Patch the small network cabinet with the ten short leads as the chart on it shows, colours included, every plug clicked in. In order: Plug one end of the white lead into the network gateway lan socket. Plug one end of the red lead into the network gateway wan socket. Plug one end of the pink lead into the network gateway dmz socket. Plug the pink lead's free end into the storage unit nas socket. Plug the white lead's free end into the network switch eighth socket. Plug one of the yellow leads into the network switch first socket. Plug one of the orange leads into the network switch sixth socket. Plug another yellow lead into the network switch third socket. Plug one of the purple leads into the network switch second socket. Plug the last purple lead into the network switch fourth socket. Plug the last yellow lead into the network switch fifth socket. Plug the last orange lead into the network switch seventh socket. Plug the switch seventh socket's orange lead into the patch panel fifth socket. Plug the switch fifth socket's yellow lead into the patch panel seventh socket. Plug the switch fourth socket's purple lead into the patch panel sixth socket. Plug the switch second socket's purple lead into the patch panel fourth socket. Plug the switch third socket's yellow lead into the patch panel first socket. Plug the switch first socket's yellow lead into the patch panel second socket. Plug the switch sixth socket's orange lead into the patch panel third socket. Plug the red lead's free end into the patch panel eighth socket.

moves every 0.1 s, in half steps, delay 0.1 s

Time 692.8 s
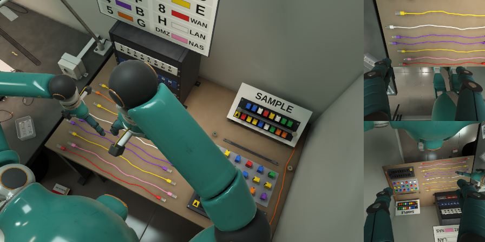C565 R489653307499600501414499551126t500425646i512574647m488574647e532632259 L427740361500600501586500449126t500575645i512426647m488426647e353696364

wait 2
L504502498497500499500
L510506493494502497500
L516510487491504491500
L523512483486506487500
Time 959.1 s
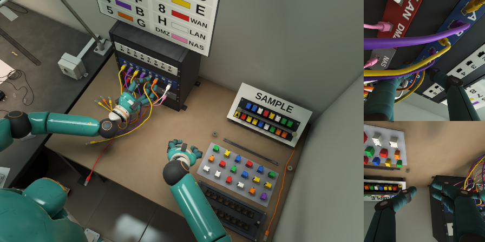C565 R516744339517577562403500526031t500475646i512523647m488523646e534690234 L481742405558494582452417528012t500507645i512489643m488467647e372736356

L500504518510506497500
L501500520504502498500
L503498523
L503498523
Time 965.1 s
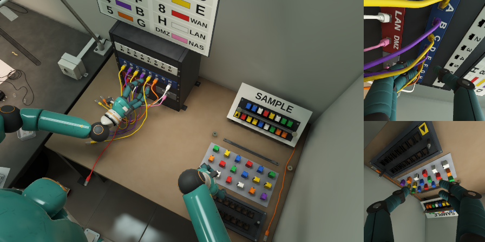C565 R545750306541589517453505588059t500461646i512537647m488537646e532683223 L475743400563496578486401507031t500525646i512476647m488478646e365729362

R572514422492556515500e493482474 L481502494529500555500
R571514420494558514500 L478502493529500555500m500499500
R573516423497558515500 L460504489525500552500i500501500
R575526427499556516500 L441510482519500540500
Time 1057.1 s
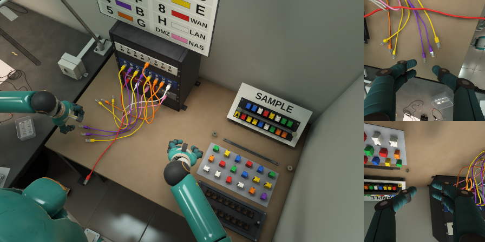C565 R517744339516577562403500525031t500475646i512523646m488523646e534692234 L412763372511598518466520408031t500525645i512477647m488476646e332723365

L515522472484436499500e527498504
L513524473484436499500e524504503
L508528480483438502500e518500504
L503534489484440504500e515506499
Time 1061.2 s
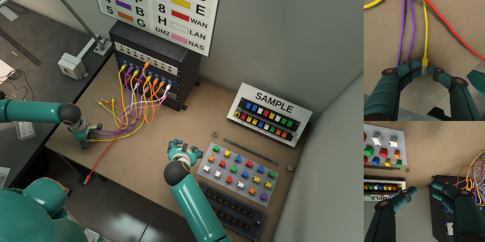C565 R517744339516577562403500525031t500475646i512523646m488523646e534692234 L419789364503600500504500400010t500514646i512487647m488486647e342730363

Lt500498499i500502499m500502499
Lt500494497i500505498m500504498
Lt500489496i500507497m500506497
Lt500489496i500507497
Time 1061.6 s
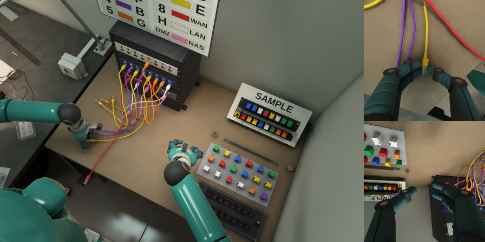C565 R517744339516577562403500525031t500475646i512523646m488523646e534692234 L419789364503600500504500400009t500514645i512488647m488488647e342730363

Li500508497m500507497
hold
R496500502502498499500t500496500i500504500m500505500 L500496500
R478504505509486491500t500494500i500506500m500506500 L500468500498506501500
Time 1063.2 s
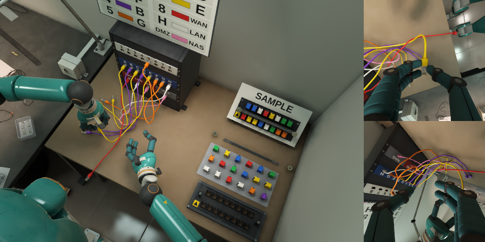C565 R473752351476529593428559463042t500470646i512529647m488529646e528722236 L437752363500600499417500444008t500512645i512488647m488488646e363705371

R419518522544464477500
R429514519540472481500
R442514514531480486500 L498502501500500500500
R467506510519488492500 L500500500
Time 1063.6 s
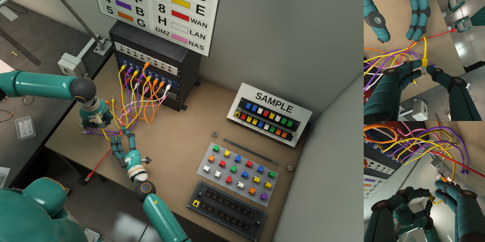C565 R455755355456506589450581470042t500470646i512529647m488529646e516744237 L439749363500600499413500451008t500512645i512488647m488488646e365701371

R490502503
R500500500
hold
hold
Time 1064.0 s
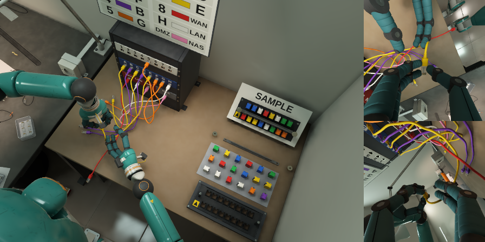C565 R451756357451500587454585474042t500470646i512529647m488529646e510750238 L439749363500600500413500451007t500512645i512488647m488488646e365701371

Rm500500501
R497498499502500499500t500504500i500496500m500497501
R484492495506498495500t500505500i500495500m500495500
R469484492510496488500t500505500i500495500m500495500
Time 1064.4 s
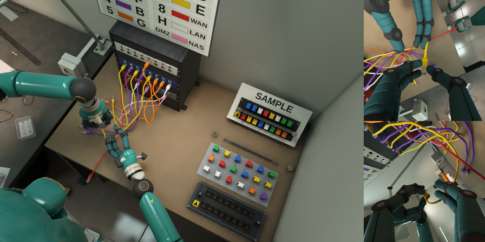C565 R451756357451500587454585474041t500470646i512528647m488528647e510750238 L439749363500600500413500451007t500512645i512488647m488488646e365701371

R460480492512494485500t500504499i500497499m500496499
R459480495513494486500t500514496i500490497m500489497
R464488510507496492500t500505499i500496499m500496499
R472494524503498496500t500498501i500501501m500502501
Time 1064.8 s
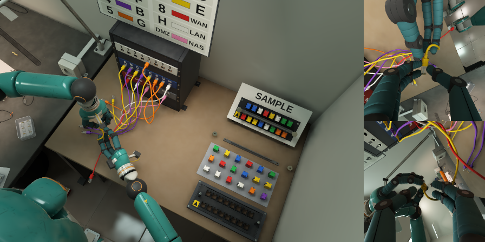C565 R442752355448498585464591480021t500481644i512520645m488519645e510750242 L439749363500600500413500451008t500512645i512489647m488487646e365701371

R483498520t500493502m500506502
Rm500506502
Rm500505501
Rm500504501
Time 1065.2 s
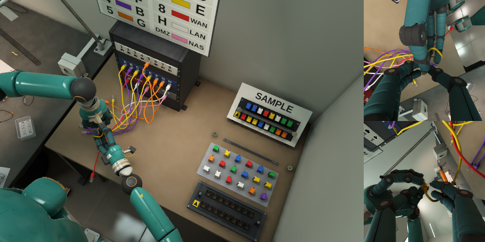C565 R439751359447498585466592481028t500477645i512522646m488522646e510750245 L439749363500600500413500451007t500513645i512489646m488487646e365701371

hold
hold
hold
Rt500509500i500491500m500509500
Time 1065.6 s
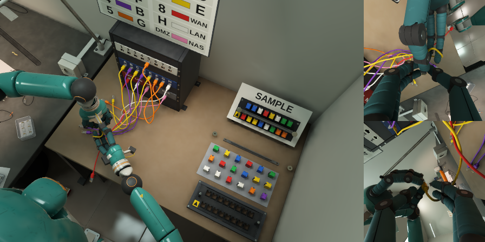C565 R439751358447498585466592481030t500476645i512523646m488524647e510750245 L439749363500600500413500451007t500513645i512489646m488487646e365701371

Rt500521497i500478492
Rt500520496i500478491
Ri500479490
Rt500512496i500479489
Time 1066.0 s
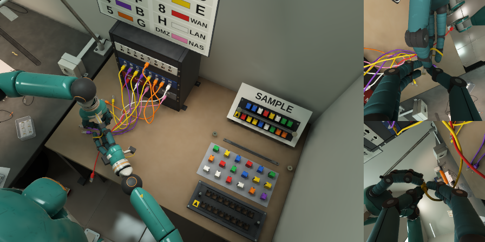C565 R439752358447498585466592481012t500491644i512511643m488530647e510750245 L439749363500600500413500452007t500513645i512490646m488487646e365701371

Rt500516494
Ri500481489
Ri500480489
Li500505498
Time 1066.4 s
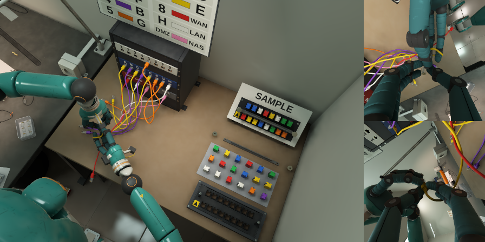C565 R439751358447498585465592481011t500493645i512511644m488531647e510750245 L439749363500600500413500452007t500513645i512490646m488487646e365701371

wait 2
Lt500495498i500502499m500504499
Lt500501500i500501500m500501500
Lt500502500i500498500m500499500
Lt500502500i500497500m500497500
Lt500503500i500495500m500496500
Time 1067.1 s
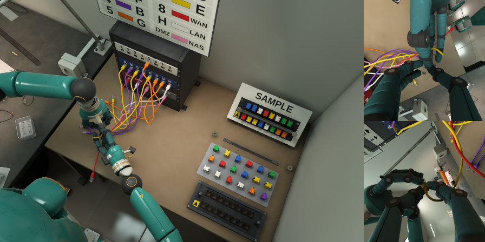C565 R439751358447498585465592481011t500493645i512511644m488531647e510750245 L439749363500600500413500451011t500515646i512489646m488486647e365701371

Lt500508499i500491500m500492499
Lt500510499i500490500m500491499
Lt500507500m500494500
Lt500503500
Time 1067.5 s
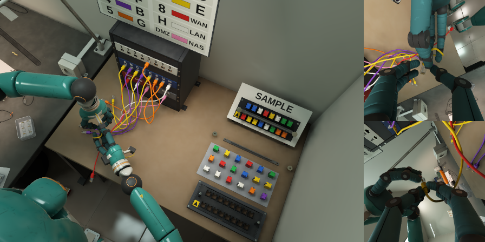C565 R439752358447498585465592481012t500493645i512511644m488532647e510750245 L439749363500600500413500451028t500523645i512480646m488478646e365701371

hold
L500484500
L500452500
L485442506500486500500e486448507
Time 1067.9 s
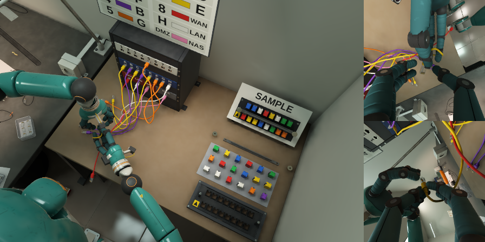C565 R439752358447498585465592481012t500493645i512511644m488532647e510750245 L439746363500600499413500451031t500525645i512477646m488476647e365699371

R500500500 L458462515500464500500e458454511
R512490501496506502500 L437486522500450500500
R534468500493516504500 L427502525500444500500
R556446500488524504500 L434520521500442500500
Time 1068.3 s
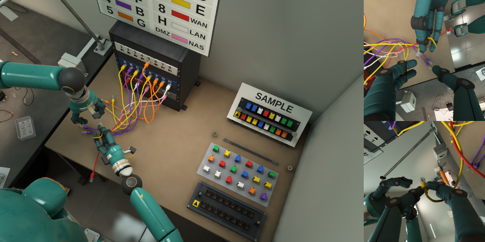C565 R440751358449498586465591481012t500493645i512511644m488532647e511749245 L431739366500600500426500433031t500525645i512477646m488476647e357693373

R570434500487530505500 L448544516501442502500
R575428501485532506500e550420505 L459562512501442502500
R575428501485532506500e541424505 L465568511500440500500
R572428500486534507500e536420508 L467570510500442500500
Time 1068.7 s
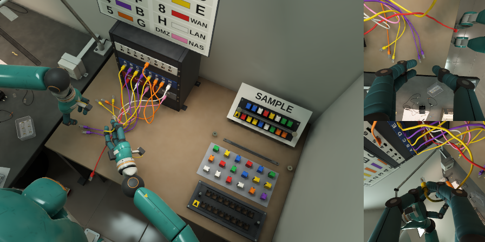C565 R457735359470507595456588480012t500493645i512511644m488532647e525728247 L418749370500600500467500406031t500525645i512477646m488476647e342699373

R574428500486534507500e531420508 L467572510500442500500
R572434512485534506500 L469572510502442499500
R569448532483536507500 L470574507503442501500
R558462555485532506500 L479568507502450499500
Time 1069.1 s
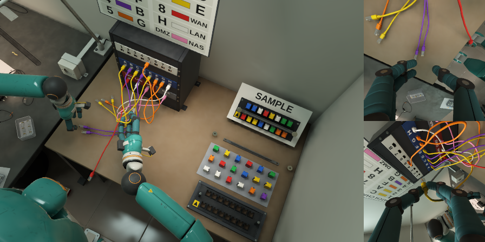C565 R474721360495516599447583483012t500493645i512511644m488532647e530713252 L411765373500600500511499401031t500525645i512477646m488476647e335708371

R547486581488526504500 L490568503500464500500
R539500597493518504500 L498552501500478500500
R539504597 L502522499
R537502589500502500500
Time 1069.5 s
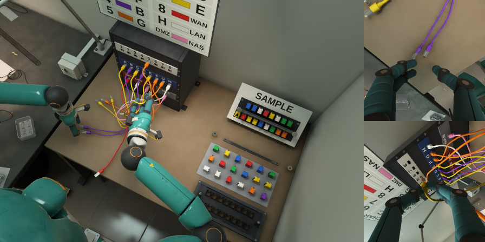C565 R484718378511524597441580487012t500493645i512511644m488533647e526710266 L409778373500600500535499406031t500525645i512477646m488476647e334713369

R531502576
R523504560 L500500500
R518502543
R511500526
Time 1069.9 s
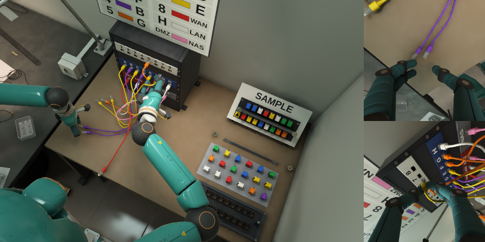C565 R490718392511524596441580487012t500493645i512511644m488533647e523709273 L409778373500600500534500406031t500525645i512477646m488476647e334713369

R506500511
hold
hold
hold
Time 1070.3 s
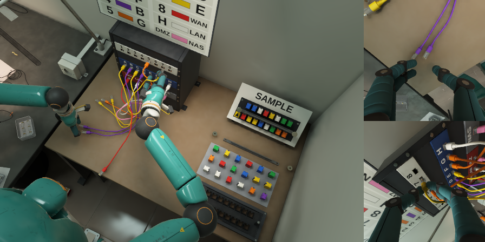C565 R492718396511524597441580487012t500493645i512511644m488533647e522709274 L409778373501600500534500406031t500525645i512477646m488476647e334713369

hold
hold
hold
hold
